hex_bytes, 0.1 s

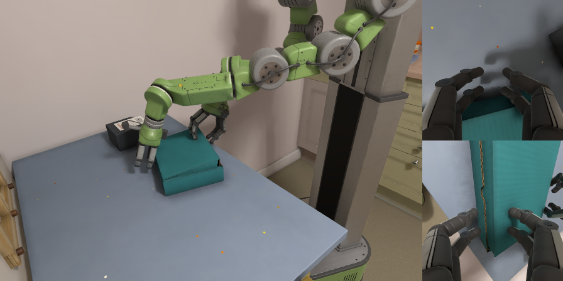R -55 471 835, -44 89 -16, -83 -46 -30, 48, tips 19 -30 146, 18 34 146, -18 34 147, -18 -29 146. L -256 503 750, -39 92 6, -12 -12 99, 29, tips 19 23 147, 18 -23 146, -18 -23 147, -18 23 147. Base. Camera 544, -3 51 86, 100 6 0

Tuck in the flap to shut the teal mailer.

7F47D282F816802801A3C8008008008007EF7FF8007EF800800800800800800800800800800C2F800800800800800800800800800800800800800800800
